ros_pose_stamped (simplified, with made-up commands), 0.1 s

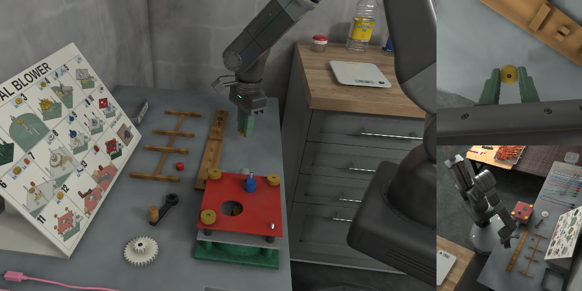R 514 -32 48, -1 0 -100, 89 -45 -1, 24. Base. Camera 145 662 514, 46 -70 -55, -82 -57 3
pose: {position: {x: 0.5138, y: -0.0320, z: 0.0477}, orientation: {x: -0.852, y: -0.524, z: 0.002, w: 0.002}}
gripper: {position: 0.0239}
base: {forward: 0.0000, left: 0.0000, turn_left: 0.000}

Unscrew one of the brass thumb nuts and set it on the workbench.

pose: {position: {x: 0.5137, y: -0.0313, z: 0.0244}, orientation: {x: -0.867, y: -0.499, z: 0.002, w: 0.002}}
gripper: {position: 0.0000}
base: {forward: -0.0001, left: -0.0001, turn_left: 0.000}
